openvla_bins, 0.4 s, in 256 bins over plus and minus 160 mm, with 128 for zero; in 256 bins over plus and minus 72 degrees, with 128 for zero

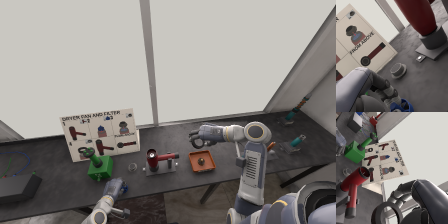R 142 136 597, -20 47 86, -93 -37 -2, 52, tips 16 15 124, 24 82 126, 6 81 125, -10 43 56, -22 42 51. L -244 406 702, 1 50 86, -4 86 -50, 6, tips 15 -36 124, 24 -56 125, 7 -57 125, -10 -41 59, -21 -40 53. Base. Camera 813, 0 -72 -69

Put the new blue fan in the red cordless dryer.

128 128 128 128 128 128 98 128 128 128 128 128 128 128 128 128 128 128 128 128 128 128 129 91 92 128 128 128 0 128 128 128 128 128 128 128 128 128 128 128 127 128 127 126 128 128 128
